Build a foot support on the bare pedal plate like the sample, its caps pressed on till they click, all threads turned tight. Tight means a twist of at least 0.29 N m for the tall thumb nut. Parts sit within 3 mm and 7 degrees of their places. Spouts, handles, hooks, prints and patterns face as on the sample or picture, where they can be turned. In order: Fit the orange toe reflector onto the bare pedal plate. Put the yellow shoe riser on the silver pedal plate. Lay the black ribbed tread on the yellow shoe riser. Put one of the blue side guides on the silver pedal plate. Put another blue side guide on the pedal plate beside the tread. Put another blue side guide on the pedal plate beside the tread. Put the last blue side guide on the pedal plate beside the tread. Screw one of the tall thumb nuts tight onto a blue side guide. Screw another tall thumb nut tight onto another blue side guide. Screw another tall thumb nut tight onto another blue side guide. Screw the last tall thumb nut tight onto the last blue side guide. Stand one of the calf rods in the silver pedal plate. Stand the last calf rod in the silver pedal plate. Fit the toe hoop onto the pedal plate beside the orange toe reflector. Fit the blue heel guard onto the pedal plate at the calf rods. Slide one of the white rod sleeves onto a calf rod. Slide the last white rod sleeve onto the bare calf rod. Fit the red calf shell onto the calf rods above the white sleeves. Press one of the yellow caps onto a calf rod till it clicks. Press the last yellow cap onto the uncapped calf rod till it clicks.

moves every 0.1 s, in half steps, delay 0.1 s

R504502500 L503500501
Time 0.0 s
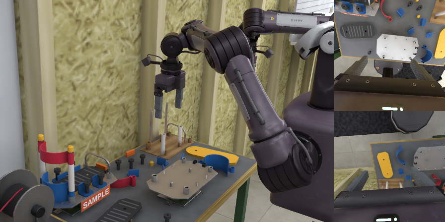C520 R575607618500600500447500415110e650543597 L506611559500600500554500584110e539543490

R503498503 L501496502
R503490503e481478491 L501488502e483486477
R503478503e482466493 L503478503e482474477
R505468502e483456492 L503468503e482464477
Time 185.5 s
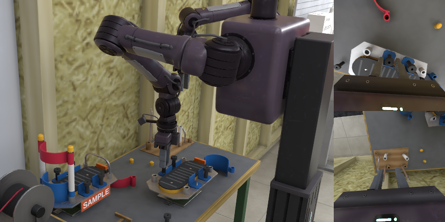C520 R523621657500600500445500416031e598534665 L505664570500600500530500595030e470545530

L503498501501406502500
L503500501501388502500
L504500500500384500500
L504500500500384500500
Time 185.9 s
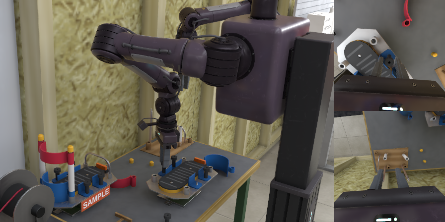C520 R523621657500600500445500416031e598534665 L505664570500600500464500593030e468550527

L504502500501384502500
L504502500501382502500
L504502500500382500500e493526473
L504502500500384500500
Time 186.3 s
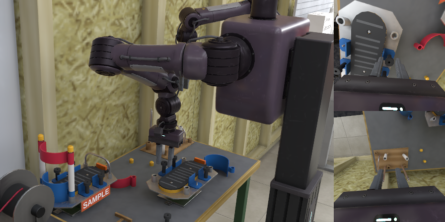C520 R523621657500600500445500416031e598534665 L505664570499600500405499530030e466558522

L504502500501384502500
L504502500501384502500
L503500501500384500500
L503500501500384500500
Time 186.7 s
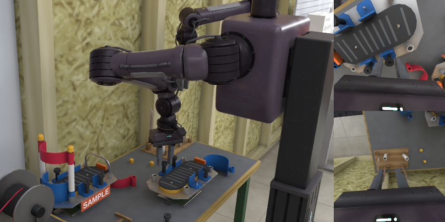C520 R523621657500600500445500416031e598533665 L505664570499600500416499446030e466564519

L504500500500384500500e498506486
L504502500501384502500e496494491
L505500502501382502500e497494493
L504500500500384500500e497500488
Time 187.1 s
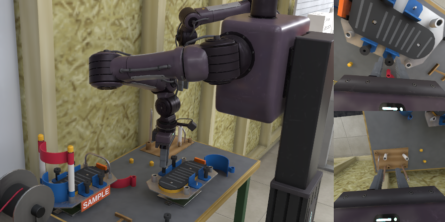C520 R523621657500600500445500416031e598533665 L505664570499600500489500401030e466567517

L504500500500384500500e498506486
L504502500500382500500e498498490
L503502501500384500500
L503500501500384500500e497498488
